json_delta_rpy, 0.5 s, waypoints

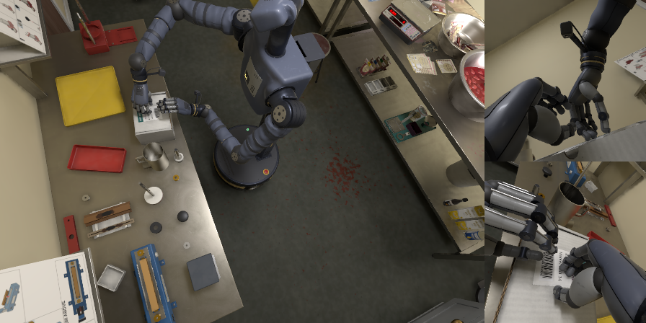R 563 -149 984, -7 -1 -100, 45 89 -4, 24, tips 15 25 124, 21 65 125, 4 63 124, -13 69 121, -27 70 109. L 510 -118 1018, 97 -20 -15, -17 -7 -98, 22, tips 15 -28 124, 21 -65 125, 4 -65 125, -13 -65 121, -28 -68 109. Base. Camera 493 570 2062, -22 -27 -94, -92 36 11

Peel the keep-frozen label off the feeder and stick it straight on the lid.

{"right": {"position": {"x": -3.4, "y": 1.4, "z": -7.5}, "rotation": {"roll": -0.7, "pitch": 1.0, "yaw": 1.0}, "grip": 0.33, "thumb": {"thumb_x": -0.3, "thumb_y": 0.5, "thumb_z": 0.0}, "index": {"index_x": 0.3, "index_y": 5.9, "index_z": 0.5}, "middle": {"middle_x": 1.0, "middle_y": 9.8, "middle_z": 2.5}, "ring": {"ring_x": 0.0, "ring_y": 0.2, "ring_z": 0.0}, "little": {"little_x": -0.1, "little_y": 0.1, "little_z": 0.0}}, "left": {"position": {"x": 0.9, "y": 0.7, "z": 0.2}, "thumb": {"thumb_x": -0.1, "thumb_y": -0.3, "thumb_z": -0.1}, "index": {"index_x": 0.0, "index_y": 0.1, "index_z": 0.0}, "ring": {"ring_x": -0.3, "ring_y": 0.2, "ring_z": 0.1}, "little": {"little_x": -0.1, "little_y": -0.1, "little_z": 0.0}}}
